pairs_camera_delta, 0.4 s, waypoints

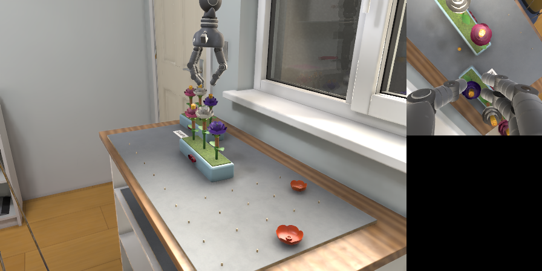R 12 -203 1155, -5 95 30, -96 -13 26, 25, tips 0 -25 177, 15 23 178, -15 23 178. Base. Camera 469, 0 -94 -35

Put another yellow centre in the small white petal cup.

position x=+36 y=-4 z=+63 rotation rx=-1.8 ry=+23.5 rz=+10.1 grip=-1 thumb thumb_x=+0 thumb_y=+0 thumb_z=+0 index index_x=+0 index_y=+0 index_z=+0 middle middle_x=+0 middle_y=+0 middle_z=+0 | base forward=+0 left=+0 turn_left=+0.0
